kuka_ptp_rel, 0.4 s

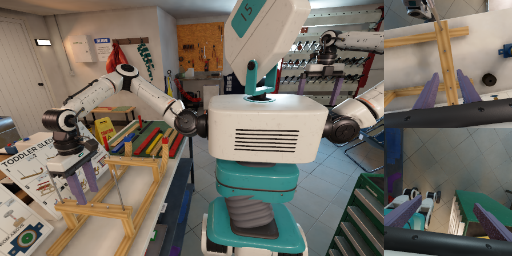R joints -2 131 33 110 -41 97 -143, 320 -300 366, 0 0 -100, 0 -100 0, 128. L joints 147 52 45 111 -118 -74 96, -154 546 191, 0 0 -100, -100 1 0, 44. Torso joints 388. Base. Camera -530 129 602, 90 15 -40, 15 -99 -4

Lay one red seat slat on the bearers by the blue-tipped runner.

R: PTP_REL {A1 -0.13, A2 -0.03, A3 -0.06, A4 -0.08, A5 -0.08, A6 -0.04, A7 -0.10}
L: PTP_REL {A1 -1.43, A2 -3.08, A3 2.55, A4 1.90, A5 -1.67, A6 0.94, A7 0.17}
